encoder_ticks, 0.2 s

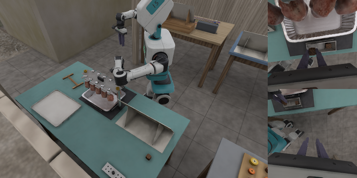R joints 124 65 -99 123 -65 101 24, 340 -270 304, 0 0 -100, 57 -82 0, 33. L joints 88 26 -101 114 -96 80 -40, 362 66 89, 0 0 -100, 78 -63 0, 29. Torso joints 392. Base. Camera 286 1162 1091, -3 -71 -70, -100 5 -1
3462,2786,925,3446,1305,3194,2326,33,3051,2345,898,3348,951,2958,1591,29,392,0,0,2048

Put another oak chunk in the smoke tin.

3462,2785,925,3446,1305,3194,2326,33,3032,2339,885,3328,931,2943,1576,0,392,0,0,2048
